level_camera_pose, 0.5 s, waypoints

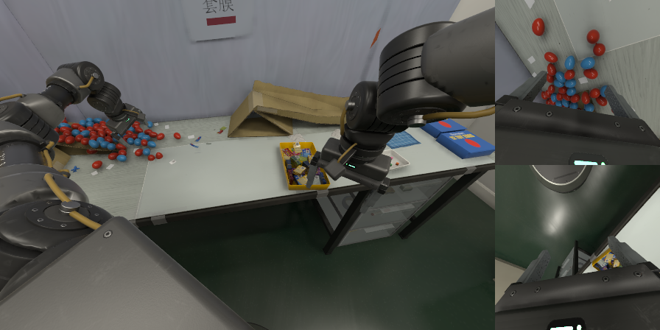R 198 352 274, 0 100 0, -83 0 56, 110. L -458 475 677, -3 93 37, -41 32 -85, 110. Camera 594, 0 69 72, 100 0 0
R549588318500600500417500556110 L386619419497593537459532415110

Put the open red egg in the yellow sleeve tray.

L391625423492594533467529410110
